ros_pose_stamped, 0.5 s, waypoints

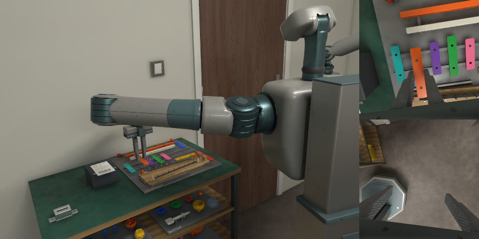R 437 -393 1032, 0 0 -100, 0 -100 0, 128. L 548 515 865, 1 0 -100, 30 -95 0, 23. Base. Camera -678 619 1421, 93 -23 -30, -26 -96 -6
right_pose: {position: {x: 0.4366, y: -0.3929, z: 1.0321}, orientation: {x: -1.000, y: 0.001, z: 0.001, w: 0.000}}
right_gripper: {position: 0.1280}
left_pose: {position: {x: 0.5480, y: 0.5150, z: 0.8650}, orientation: {x: -0.988, y: -0.153, z: -0.003, w: 0.001}}
left_gripper: {position: 0.0229}
base: {forward: 0.0000, left: 0.0000, turn_left: 0.000}

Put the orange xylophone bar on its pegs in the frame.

right_pose: {position: {x: 0.4362, y: -0.3929, z: 1.0323}, orientation: {x: -1.000, y: 0.001, z: 0.000, w: 0.001}}
left_pose: {position: {x: 0.4555, y: 0.4570, z: 0.8691}, orientation: {x: -0.988, y: -0.153, z: 0.000, w: -0.001}}
left_gripper: {position: 0.0003}
base: {forward: -0.0001, left: 0.0001, turn_left: 0.000}
